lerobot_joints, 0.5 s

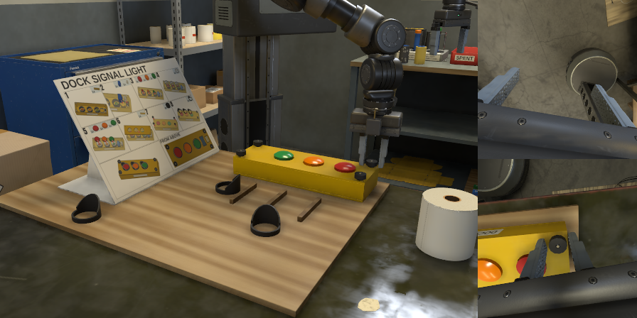R joints 87 -5 -124 66 -57 10 35, 557 -31 76, 0 0 -100, 77 63 0, 34. L joints -19 119 4 136 -59 8 144, 321 463 284, 0 0 -100, 0 -100 0, 110. Torso joints 832. Base. Camera 1330 -778 458, -84 42 -34, 45 89 0
{"right_j1.pos": 86.7, "right_j2.pos": -4.8, "right_j3.pos": -124.1, "right_j4.pos": 66.1, "right_j5.pos": -57.4, "right_j6.pos": 10.1, "right_j7.pos": 35.5, "right_grip.pos": 31, "left_j1.pos": -18.5, "left_j2.pos": 119.3, "left_j3.pos": 3.8, "left_j4.pos": 136.0, "left_j5.pos": -58.6, "left_j6.pos": 7.7, "left_j7.pos": 144.0, "left_grip.pos": 100, "t1.pos": 832.0, "forward.pos": 0.0, "left.pos": 0.0, "turn_left.pos": 0.0}

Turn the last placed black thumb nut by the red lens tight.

{"right_j1.pos": 88.5, "right_j2.pos": -5.9, "right_j3.pos": -128.8, "right_j4.pos": 67.3, "right_j5.pos": -53.0, "right_j6.pos": 12.7, "right_j7.pos": -32.1, "right_grip.pos": 31, "left_j1.pos": -18.6, "left_j2.pos": 119.2, "left_j3.pos": 3.7, "left_j4.pos": 136.0, "left_j5.pos": -58.6, "left_j6.pos": 7.5, "left_j7.pos": 144.0, "left_grip.pos": 100, "t1.pos": 832.8, "forward.pos": 0.0, "left.pos": 0.0, "turn_left.pos": 0.0}
